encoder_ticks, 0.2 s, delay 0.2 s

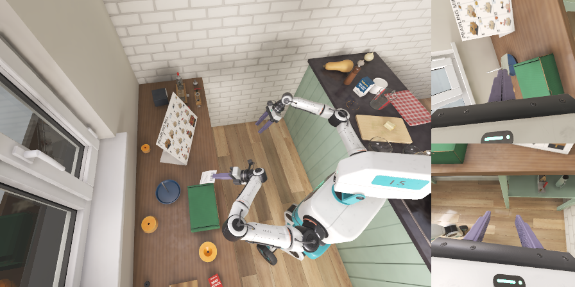R joints 96 33 -94 61 -61 69 -30, 631 -133 185, 15 52 -84, 82 -54 -19, 64. L joints 111 46 -115 124 -137 101 26, 539 321 230, 67 55 -50, -39 -32 -87, 0. Torso joints 389. Base. Camera 229 583 1306, 38 -32 -87, -64 -77 0
3138,2424,983,2747,1355,2836,1712,64,3315,2571,737,3456,488,3192,2339,0,389,0,0,2048

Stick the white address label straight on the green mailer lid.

3136,2422,983,2742,1356,2837,1709,64,3314,2569,737,3451,488,3191,2338,0,389,-66,-2,2093
